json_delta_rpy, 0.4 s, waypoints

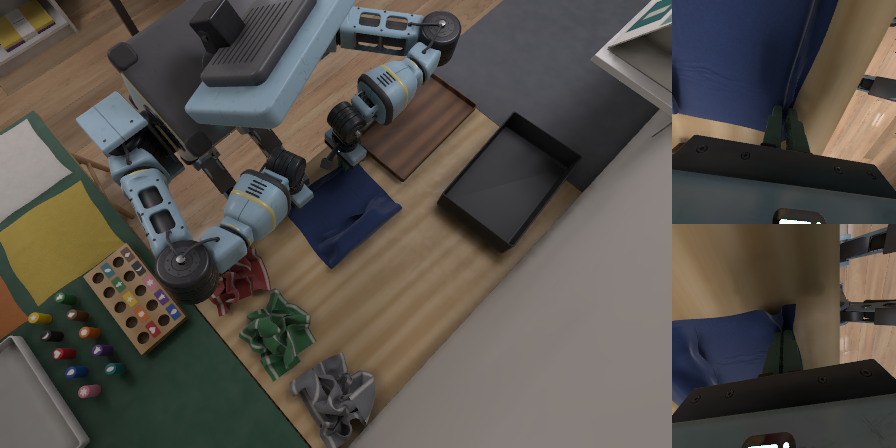R 334 -32 13, 1 2 -100, -100 3 0, 2. L 344 141 13, -1 -1 -100, -100 4 1, 8. Base. Camera 701 -241 1004, -23 23 -94, 70 71 0

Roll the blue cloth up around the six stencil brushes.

{"right": {"position": {"x": 0.0, "y": -0.1, "z": -2.0}, "rotation": {"roll": -0.1, "pitch": 0.1, "yaw": 0.0}}, "left": {"position": {"x": 0.0, "y": 0.0, "z": -2.0}, "rotation": {"roll": 0.0, "pitch": 0.1, "yaw": 0.0}}}
